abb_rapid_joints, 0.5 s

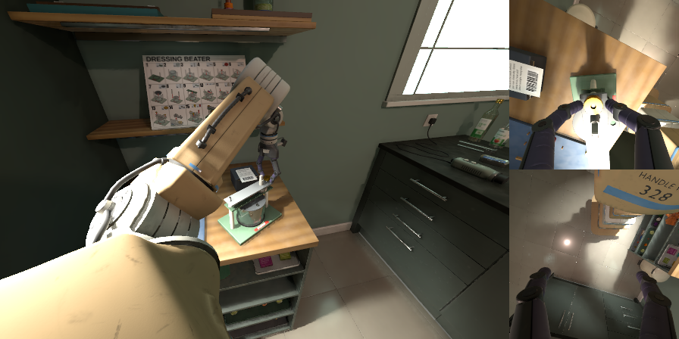R joints 170 19 -118 104 -84 71 68, 256 -202 425, 0 0 -100, 0 100 0, 126, tips 0 -74 146, 0 74 147. L joints 122 22 123 65 60 45 -80, 399 580 170, 0 -1 -100, 18 -98 1, 33, tips 0 25 146, 0 -24 146. Torso joints 535. Base. Head 61 31. Camera 63 80 567, 42 75 -52, 87 -49 0
T_ROB_R: MoveAbsJ [169.7,19.1,-118.0,103.7,-84.1,71.1,68.3], vmax, fine, tool0;
T_ROB_R: g_MoveTo 126.1;
T_ROB_R: Set_thumb [0.0,-74.4,146.1];
T_ROB_R: Set_index [0.0,73.7,146.7];
T_ROB_L: MoveAbsJ [122.0,21.8,123.3,64.9,59.6,44.6,-79.8], vmax, fine, tool0;
T_ROB_L: g_MoveTo 32.6;
T_ROB_L: Set_thumb [0.0,24.8,146.0];
T_ROB_L: Set_index [0.0,-24.4,146.4];
Set_torso [534.7];
Set_base [0.0,0.0,0.0];
Set_head [60.7,31.1];

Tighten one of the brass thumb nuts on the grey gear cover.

T_ROB_R: Set_index [0.0,73.6,146.8];
T_ROB_L: MoveAbsJ [126.4,22.3,130.3,69.6,46.2,48.2,-44.0], vmax, fine, tool0;
T_ROB_L: g_MoveTo 12.4;
T_ROB_L: Set_thumb [0.0,20.4,145.0];
T_ROB_L: Set_index [0.0,-19.0,145.6];
Set_base [0.2,-0.1,0.0];
Set_head [60.8,30.9];
